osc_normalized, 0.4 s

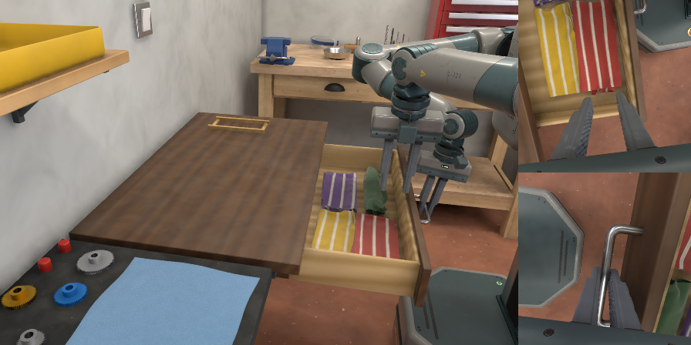R 303 118 720, 14 -1 -99, 99 0 14, 12. L 425 356 911, 0 -10 -99, -100 1 0, 35. Base. Camera 541 1190 1333, 19 -88 -45, -98 -21 1

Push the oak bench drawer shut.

[0.003, 0.003, 0.002, 0.005, 0.006, -0.001, 0.90, 0.000, 0.000, 0.000, 0.000, 0.000, 0.000, 0.46, 0.000, 0.000, 0.000]
